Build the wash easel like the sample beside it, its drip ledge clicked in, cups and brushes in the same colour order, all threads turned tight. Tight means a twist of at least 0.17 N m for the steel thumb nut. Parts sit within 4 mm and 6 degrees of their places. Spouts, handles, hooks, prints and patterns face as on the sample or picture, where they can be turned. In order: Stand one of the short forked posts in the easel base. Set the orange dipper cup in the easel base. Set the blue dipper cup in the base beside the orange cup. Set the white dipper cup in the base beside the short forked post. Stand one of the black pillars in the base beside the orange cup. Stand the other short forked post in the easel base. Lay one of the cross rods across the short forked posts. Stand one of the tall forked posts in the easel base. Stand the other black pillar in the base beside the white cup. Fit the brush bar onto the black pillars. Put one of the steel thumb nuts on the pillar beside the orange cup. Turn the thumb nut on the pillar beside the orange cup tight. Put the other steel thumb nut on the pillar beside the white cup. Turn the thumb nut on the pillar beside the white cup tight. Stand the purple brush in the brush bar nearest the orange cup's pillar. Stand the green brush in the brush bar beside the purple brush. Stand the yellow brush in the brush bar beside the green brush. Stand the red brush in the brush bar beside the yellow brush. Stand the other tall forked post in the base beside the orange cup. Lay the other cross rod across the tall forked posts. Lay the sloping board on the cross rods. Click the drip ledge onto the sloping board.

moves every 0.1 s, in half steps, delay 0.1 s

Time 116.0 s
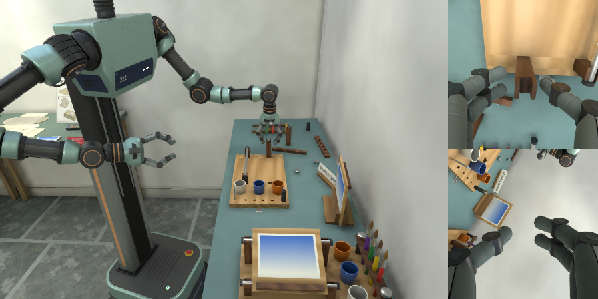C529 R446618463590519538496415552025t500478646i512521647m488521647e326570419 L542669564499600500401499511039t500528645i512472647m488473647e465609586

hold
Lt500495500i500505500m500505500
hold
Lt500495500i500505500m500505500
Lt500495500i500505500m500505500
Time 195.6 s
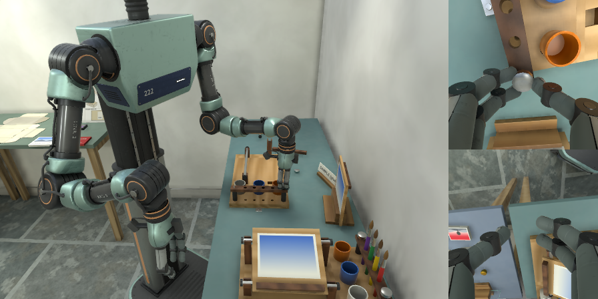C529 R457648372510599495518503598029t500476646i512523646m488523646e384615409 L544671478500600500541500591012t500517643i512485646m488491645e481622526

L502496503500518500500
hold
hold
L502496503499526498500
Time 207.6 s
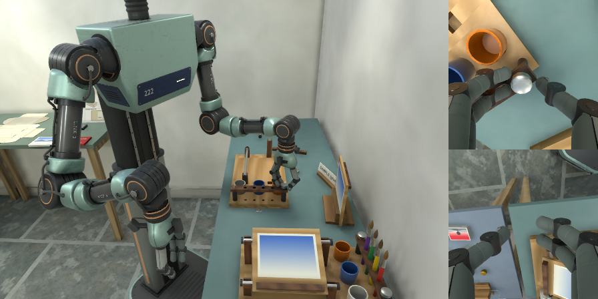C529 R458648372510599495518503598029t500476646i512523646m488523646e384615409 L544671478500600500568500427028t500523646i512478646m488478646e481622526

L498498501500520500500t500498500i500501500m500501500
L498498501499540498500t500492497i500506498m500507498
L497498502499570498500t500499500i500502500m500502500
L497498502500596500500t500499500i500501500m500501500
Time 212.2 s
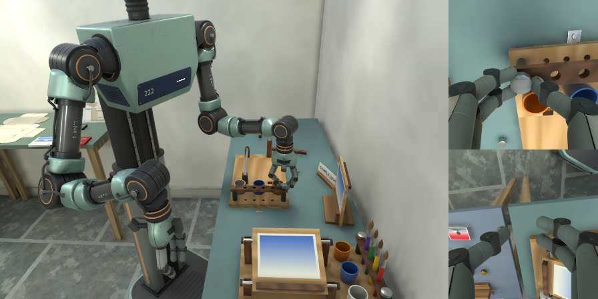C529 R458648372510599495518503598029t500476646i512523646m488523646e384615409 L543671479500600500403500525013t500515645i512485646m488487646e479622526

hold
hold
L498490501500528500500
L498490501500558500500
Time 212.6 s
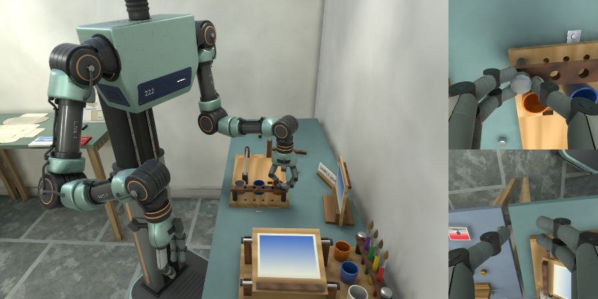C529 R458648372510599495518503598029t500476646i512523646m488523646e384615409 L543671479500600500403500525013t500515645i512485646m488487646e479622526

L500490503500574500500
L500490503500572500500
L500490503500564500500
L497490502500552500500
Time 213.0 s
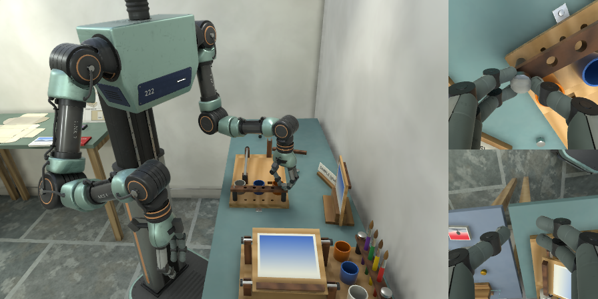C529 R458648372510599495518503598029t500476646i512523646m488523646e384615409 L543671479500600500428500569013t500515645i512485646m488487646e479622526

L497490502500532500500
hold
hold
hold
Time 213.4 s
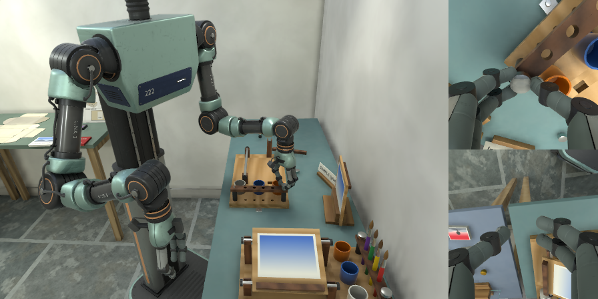C529 R458648372510599495518503598029t500476646i512523646m488523646e384615409 L543671479500600500442500582013t500515645i512485646m488486646e479622526

L498490501500548500500
L500490503500588500500
L498490501500574500500
L497490502500532500500
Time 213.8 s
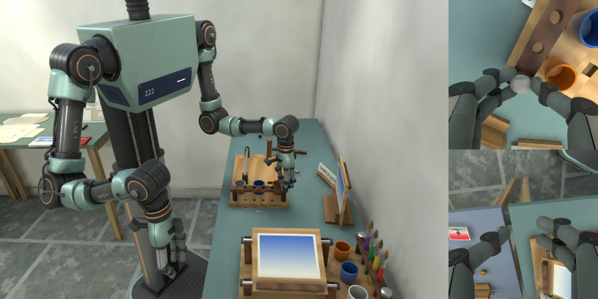C529 R458648372510599495518503598029t500476646i512523646m488523646e384615409 L544671479500600500476500597013t500515645i512484647m488486646e480622526

hold
hold
L497490502500526500500
L497490502500548500500
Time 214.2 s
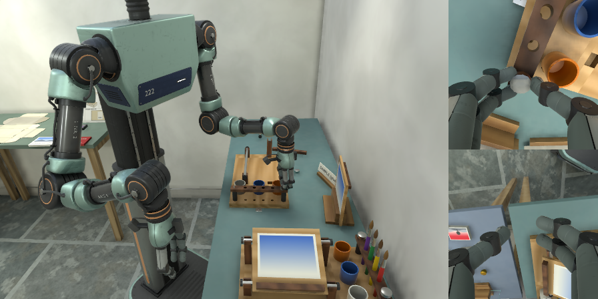C529 R458648372510599495518503598029t500476646i512523646m488523646e384615409 L544671479500600500484500599013t500515645i512485647m488486646e480622526

L497490502500540500500
hold
hold
hold
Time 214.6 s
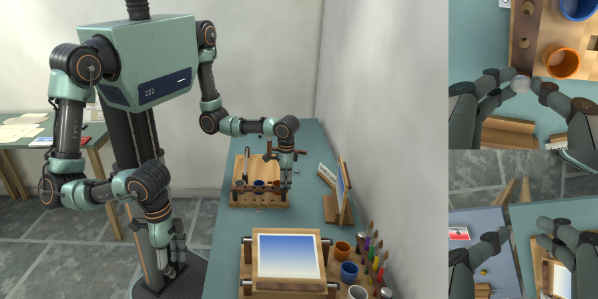C529 R458648372510599495518503598029t500476646i512523646m488523646e384615409 L544671479500600501506499600013t500515645i512485647m488486646e480622526

L497490502499526498500
L497490502499550498500
L497490502500540500500
L497490502500516500500
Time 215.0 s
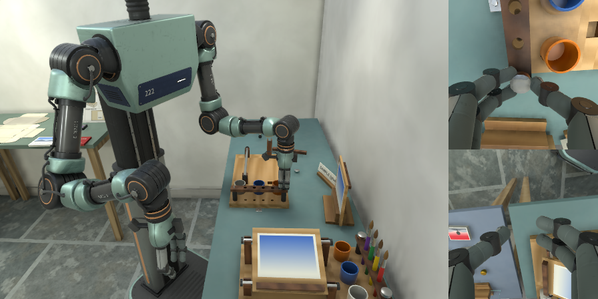C529 R458648372510599495518503598029t500476646i512523646m488523646e384614409 L544671479500600500527500596013t500515645i512485647m488486646e480622527

hold
hold
L497490502500518500500t500476488i500521491m500519492
L497490502500542500500t500491497i500508498m500507498
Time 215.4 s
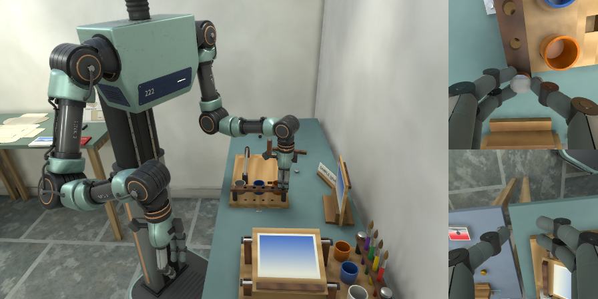C529 R458648372510599495518503598029t500476646i512523646m488523646e384614409 L544671479500600500530500595013t500515645i512485647m488486646e480622526

L497490502500572500500t500501500i500499500m500499500
L497492502500594500500t500501500
L497494502500608500500i500500499
L497496502500608500500
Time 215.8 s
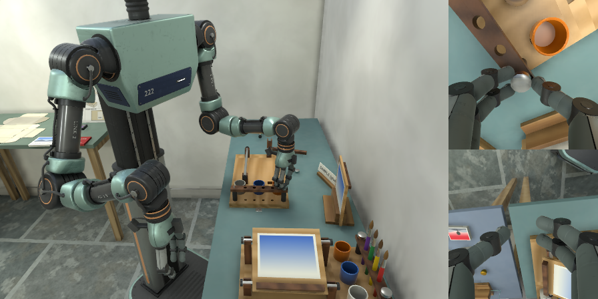C529 R458648372510599495518503598029t500476646i512523646m488523646e384614409 L544671479500600500569500572018t500518646i512482648m488483647e480622526

L497496502500612500500
L497498502500610500500t500498499i500502499
L497498502500610500500m500502498
L497498502500604500500m500503498
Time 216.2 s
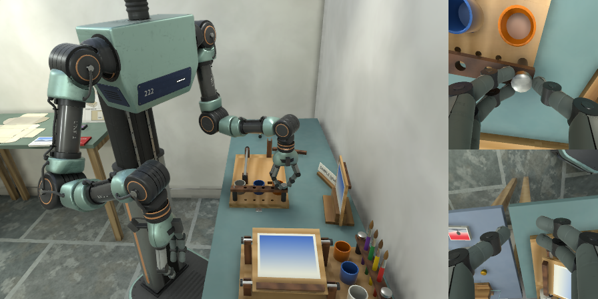C529 R458648372510599495518503598029t500476646i512523646m488523646e384615409 L544671478500600500600500495019t500518646i512482647m488483647e480622526

L500498503500568500500t500497498
Lt500496498
hold
L498496504i500501500m500503499
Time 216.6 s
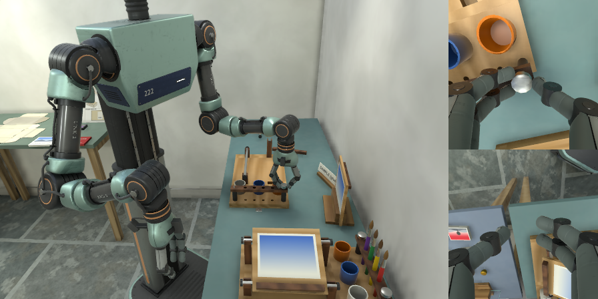C529 R457648372510599495518503598029t500476646i512523646m488523646e384615409 L544671478500600500590500456018t500518645i512482647m488484646e480622526

Lt500501499i500496500m500497499
L498496504500498500500t500502499i500495500m500496499
L500496503500494500500t500503499i500496500m500495500
L500498503500480500500t500503500
L500498503500460500500t500502501m500498501
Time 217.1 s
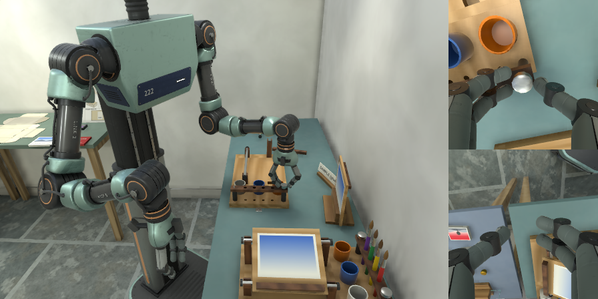C529 R457648372510599495518503598029t500476646i512523646m488523646e384615409 L544670479500600500591500459025t500521644i512478647m488480646e480622526

L500498503500428500500
L500498503500400500500
L500500503500386500500
L500498503500380500500
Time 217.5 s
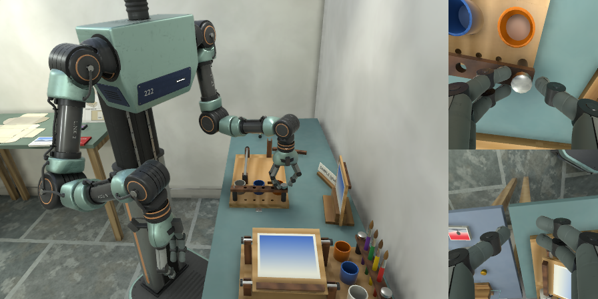C529 R458648372510599495518503598029t500476646i512523646m488523646e384615409 L544670479500600500599500513028t500523645i512478647m488478646e480622526

L498498504500380500500
L498498504500382500500
L498500504500382500500
L497498502500380500500
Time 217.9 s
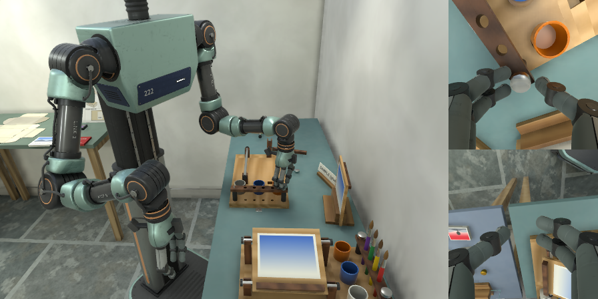C529 R458648372510599495518503598029t500476646i512523646m488523646e384615409 L544670479500600500556500583028t500523645i512478647m488478646e480622526

L497498502500382500500
L497498502500380500500
L497498502500382500500
L497498502500382500500
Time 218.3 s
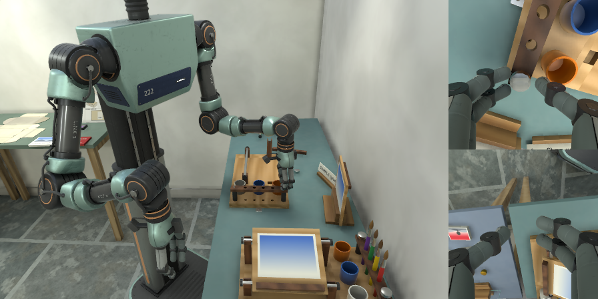C529 R458648372510599495518503598029t500476646i512523646m488523646e384615409 L543670479500600500486499599028t500523645i512478647m488478646e480622526

L497498500500380500500
L497498500500378500500
L497498500499380498500
L498498501499382498500
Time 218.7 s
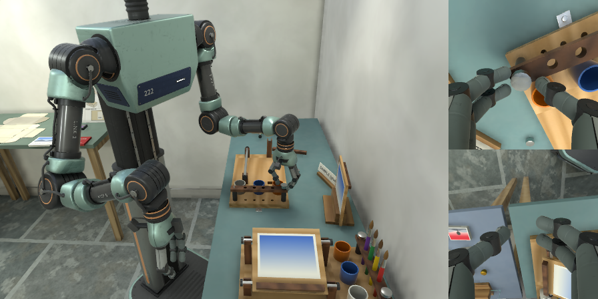C529 R457648372510599495518503598029t500476646i512523646m488523646e384615409 L543670479499600500416499555028t500523645i512478647m488478646e480622526

L498500501500380500500
L500500500500378500500
L500498500500380500500
L500498500500380500500
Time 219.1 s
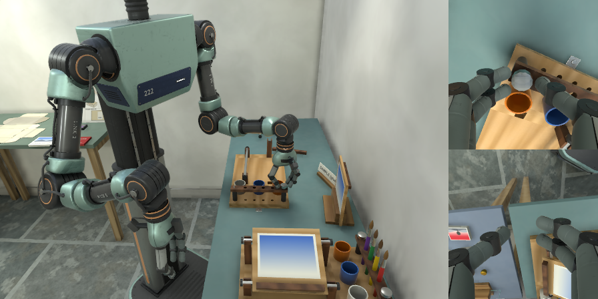C529 R457648372510599495518503598029t500476646i512523646m488523646e384615409 L543670479500600500403500475028t500523645i512478647m488478646e480622526

L500498500500380500500
L500498500500380500500
L500498500500380500500
L501498502500380500500
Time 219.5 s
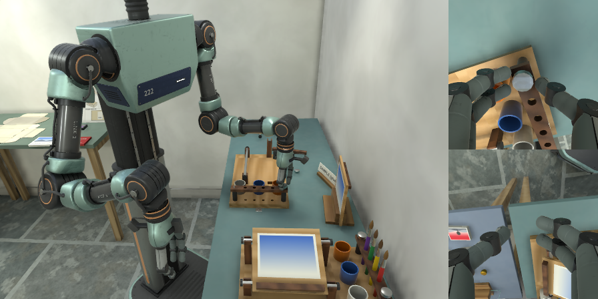C529 R458648372510599495518503598029t500476646i512523646m488523646e384615409 L543670478500600500464500407028t500523645i512478647m488478646e480622526

L501498502500380500500
L502498503500380500500
L501498502500384500500
L501498502500412500500
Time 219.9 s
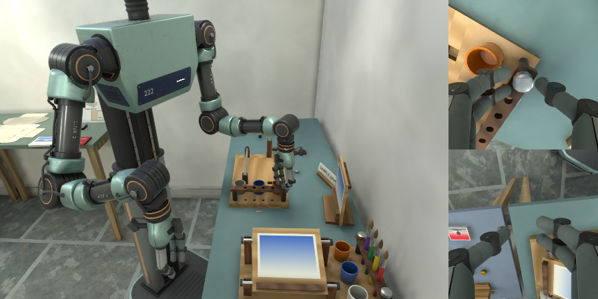C529 R458648372510599495518503598029t500476646i512523646m488523646e384615409 L544670478500600500545500411028t500523645i512478647m488478646e480622526

L498498501500458500500
hold
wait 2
L500500503
Lt500496500i500505500m500505500
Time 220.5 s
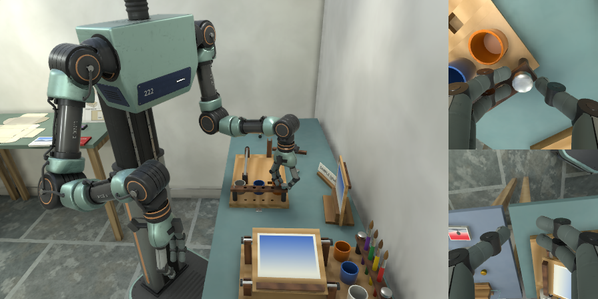C529 R457648372510599495518503598029t500476646i512523646m488523646e384615409 L544670478500600500568500427028t500523645i512478647m488478646e480622526

L500498503500502500500
L498498501500508500500t500496499i500504499m500503499
L498498501500524500500t500486495i500511496m500510496
L498498501500546500500t500483493i500512495m500512495
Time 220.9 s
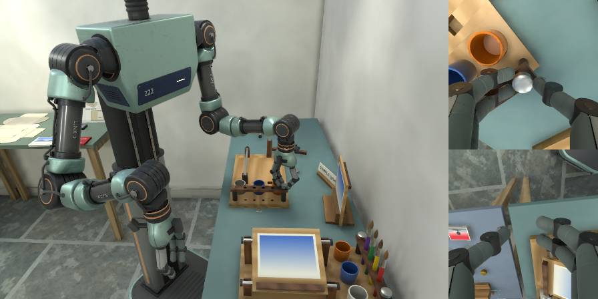C529 R458648372510599495518503598029t500476646i512523646m488523646e384615409 L544670478500600500567500425021t500520645i512482647m488482646e480622526

L497498502500576500500t500484493i500511496
L497498502500600500500i500509497
L495498503500610500500t500485494i500510497m500511497
L495498503500612500500i500509497
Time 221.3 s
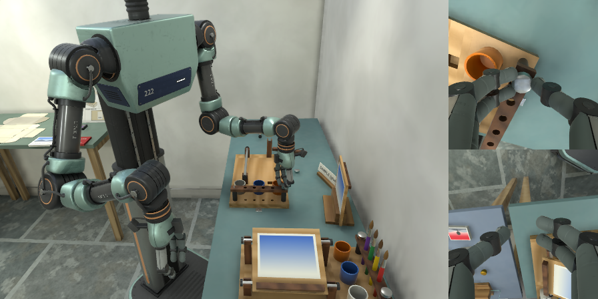C529 R458648372510599495518503598029t500476646i512523646m488523646e384615409 L544671478500600500515500401015t500517644i512485645m488484645e480622526

L495498503500614500500
L496498505500614500500t500487495i500508497m500510497
L496498505500612500500t500488496i500507498m500509497
L495498506500614500500t500489496i500506498m500508497
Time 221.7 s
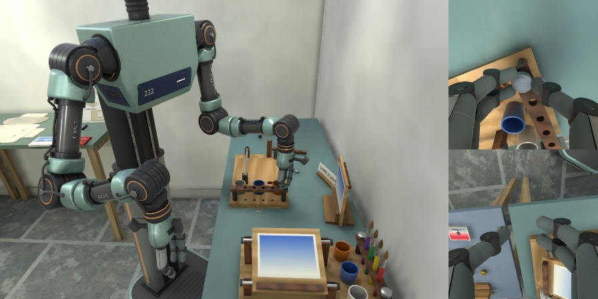C529 R458648372510599495518503598029t500476646i512523646m488523646e384615409 L543670478500600500440500420016t500517644i512485645m488484646e480622525

L495498506500614500500t500490496i500505498m500507497
L497498507500616500500t500492497i500505498m500505498
L497498507500612500500t500493497i500505498
L499498508500614500500
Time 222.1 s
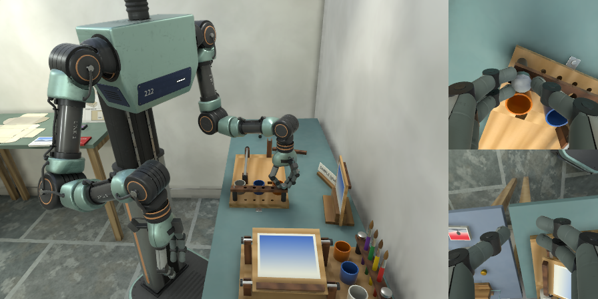C529 R458648372510599495518503598029t500476646i512523646m488523646e384615409 L543670478500600500401500487016t500517645i512485646m488483646e479622526

L499498508500616500500
L500498507500600500500t500492497i500506498m500507498
L500498507501560502500i500507498m500508498
hold
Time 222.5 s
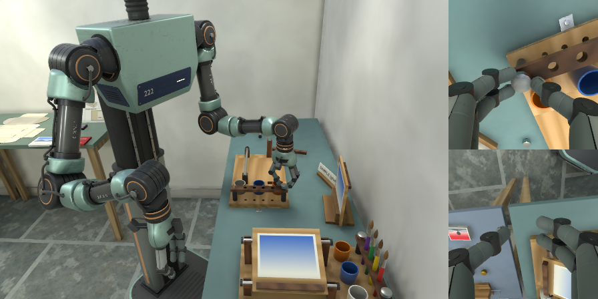C529 R457648372510599495518503598029t500476646i512523646m488523646e384615409 L543670479500600500417500556016t500517644i512484646m488483646e479622526

hold
L499498506500518500500
L500498507500542500500t500493498i500506498m500507498
L500498507500574500500t500494498i500505498m500506498
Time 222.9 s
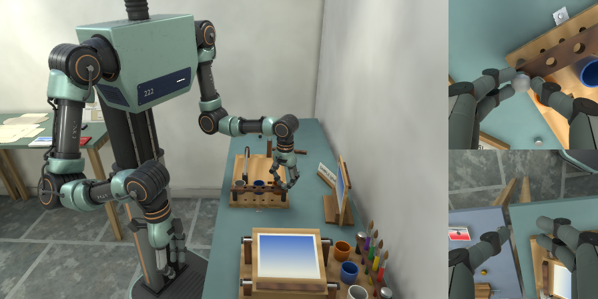C529 R457648372510599495518503598029t500476646i512523646m488523646e384615409 L543670479500600500425500566016t500517644i512484646m488483646e480622526

L502498506500596500500
L502498506500610500500t500495498i500505498m500505498
L502498506499612498500t500496499i500504499
L502498506499614498500
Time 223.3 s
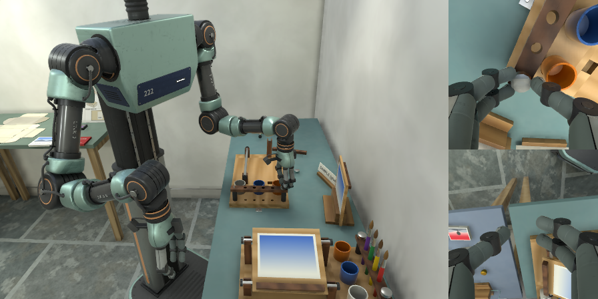C529 R457648372510599495518503598029t500476646i512523646m488523646e384615409 L543670479499600500483500599017t500517645i512484646m488483646e480622526

L502498503500612500500m500506498
L502498503500612500500
L502498503500612500500
L501498502500614500500t500497499i500504499m500504499
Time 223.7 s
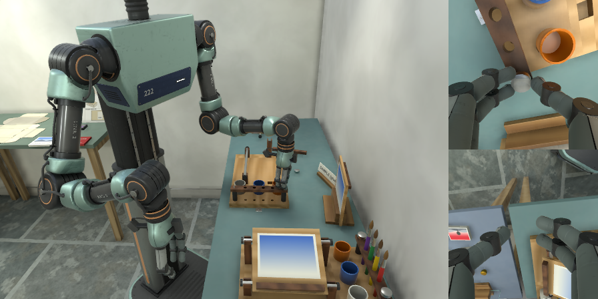C529 R457648372510599495518503598029t500476646i512523646m488523646e384615409 L544670479500600500558500582017t500517645i512484646m488483646e481622527

L501498502500616500500i500503499
L501498502499614498500
L500498503499614498500t500498499
L498498501500612500500
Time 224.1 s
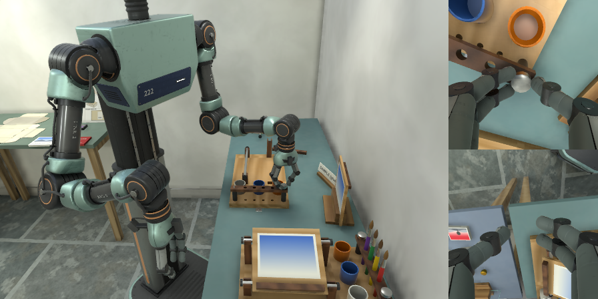C529 R458648372510599495518503598029t500476646i512523646m488523646e384615409 L544670479500600500599500515018t500518645i512483646m488483646e481622526

L498498501500604500500m500503499
L498498501500570500500t500496499m500503499
L500498503
Lt500495498
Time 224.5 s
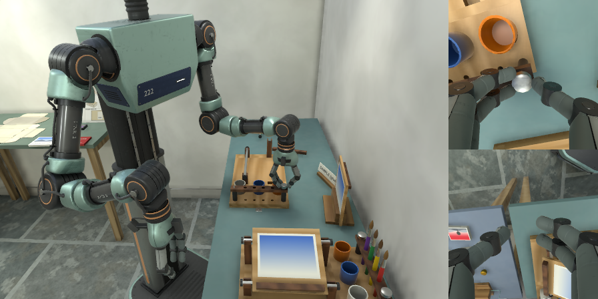C529 R458648372510599495518503598029t500476646i512523646m488523646e384615409 L544670478500600500591500459018t500518645i512484646m488484646e481622526

hold
Lt500497499m500502499
Lt500499500i500501500m500501500
L500498503500494500500t500501500i500499500m500499500
L500498503500480500500t500502500i500498500m500498500
L501498504500460500500t500503500i500497500m500496500
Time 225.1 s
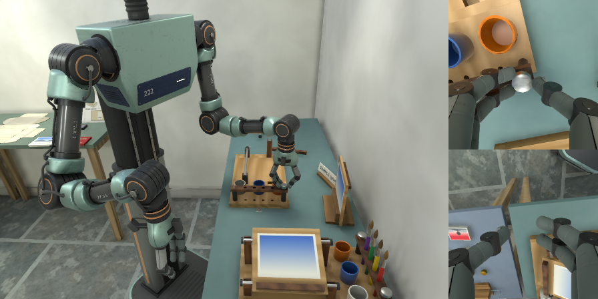C529 R457648372510599495518503598029t500476646i512523646m488523646e384615409 L544670478500600500591500458019t500519645i512483646m488484646e481622526

L499498506500428500500t500503500i500497500m500497500
L499498506500400500500t500502500
L498500504500384500500
L500500503500380500500
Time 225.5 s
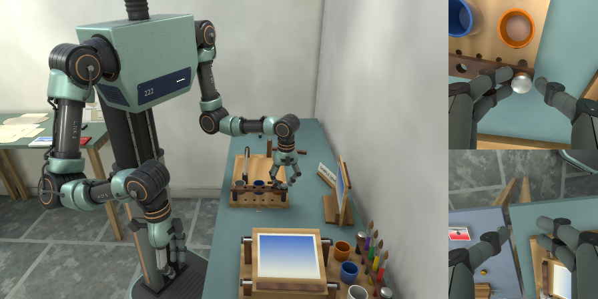C529 R458648372510599495518503598029t500476646i512523646m488523646e384615409 L544670479500600500599500513025t500522645i512480646m488480646e481622526

L498498501500380500500
L500498503500380500500
L498498504500382500500
L498498504500378500500
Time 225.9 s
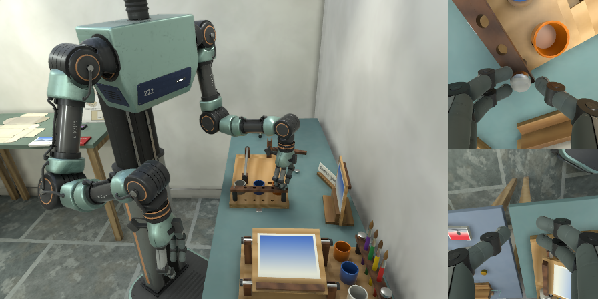C529 R458648372510599495518503598029t500476646i512523646m488523646e384615409 L544670479500600500557500582026t500522645i512480646m488479646e481622526

L497498502502380499500
L497498502502382499500
L497500502500382500500
L498498501499382498500i500499500
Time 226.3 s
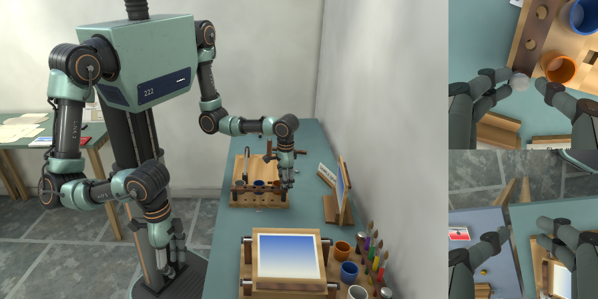C529 R457648372510599495518503598029t500476646i512523646m488523646e384615409 L543670479500600501476499597026t500522645i512480646m488480646e480622526

L498500501500380500500
L497498500500380500500
L497498500500380500500m500499500
L497498500500380500500
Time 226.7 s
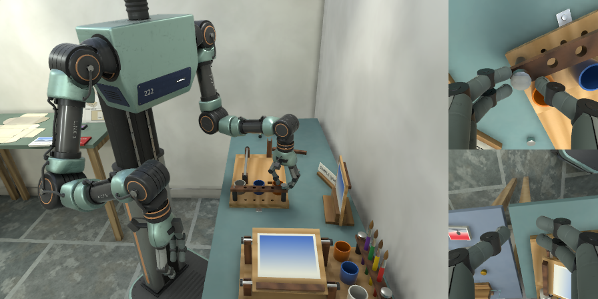C529 R458648372510599495518503598029t500476646i512523646m488523646e384615409 L543670479500600500412500547026t500522645i512479646m488480646e480622526

L498500501500380500500
L500498500500380500500
L500498500499382498500
L500498500500380500500
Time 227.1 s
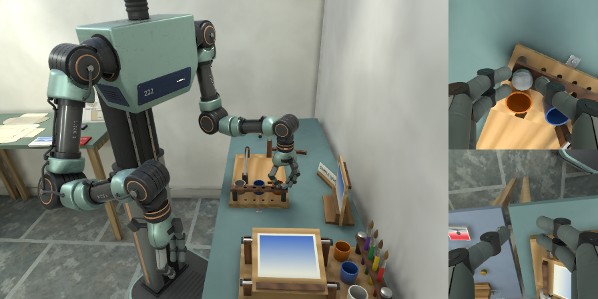C529 R457648372510599495518503598029t500476646i512523646m488523646e384615409 L543670479500600500406500465027t500522645i512479646m488479646e480622526

L500498500500382500500
L500498500500380500500
L500498500500378500500
L501500502500382500500
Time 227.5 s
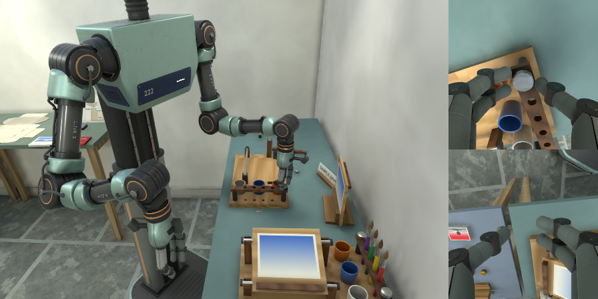C529 R458648372510599495518503598029t500476646i512523646m488523646e384615409 L543670478500600500464500407027t500522645i512479646m488479646e480622526

L501498502502380499500
L501498502502378499500
L501498502500380500500
L501500504500414500500
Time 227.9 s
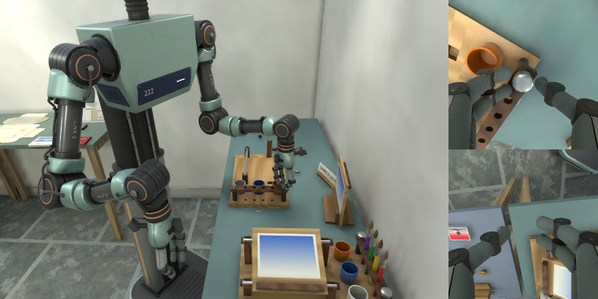C529 R458648372510599495518503598029t500476645i512523646m488523646e384615409 L544670478500600500545500411027t500522645i512479646m488479646e480622525

L501498504500458500500
hold
L498498501
hold
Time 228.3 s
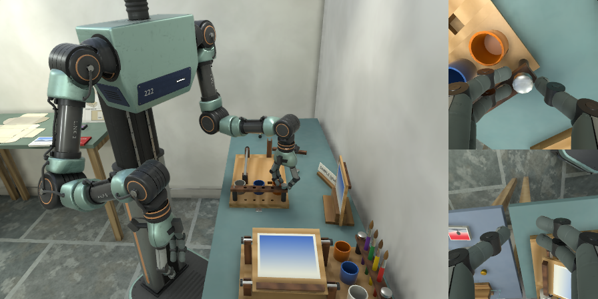C529 R458648372510599495518503598029t500476646i512523646m488523646e384615409 L544670479500600500568500427027t500522645i512479646m488479646e481622526

hold
hold
L500502503
L500504503
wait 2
L498498501
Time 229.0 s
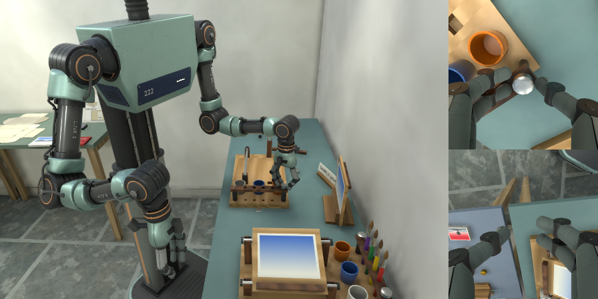C529 R458648372510599495518503598029t500476646i512523646m488523646e384615409 L544671479500600500568500427027t500522645i512479646m488479646e481622526

Lt500496500i500504500m500504500
L498498501500502500500t500496499i500503499m500503499
L498498501500506500500t500486495i500511497m500511497
L498498501500520500500t500475488i500519493m500518493
L497498502500540500500t500474487i500519492m500519492
L497498502500570500500t500478490i500513495m500516494
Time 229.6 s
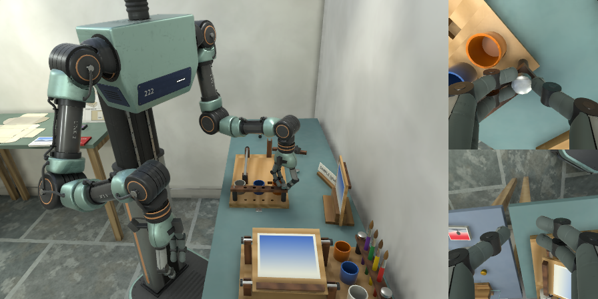C529 R458648372510599495518503598029t500476646i512523646m488523646e384615409 L544671478500600500561500421015t500517644i512486645m488484645e480622526

L495498503500596500500t500480491
L495498503498612501500t500481492i500511496m500513495
L495498503498616501500t500483493i500510496m500512496
L496498505500616500500i500510497m500511497
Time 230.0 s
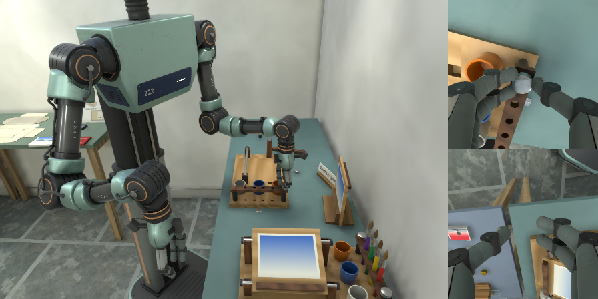C529 R458648372510599495518503598029t500476646i512523646m488523646e384615409 L544671478500600500510500401015t500517644i512486645m488485645e480622526

L495498506500616500500t500485494i500509497m500510497
L495498506500618500500t500486494i500508497m500509497
L497498507500618500500t500487495m500506498
L501498504500616500500t500489496m500502499
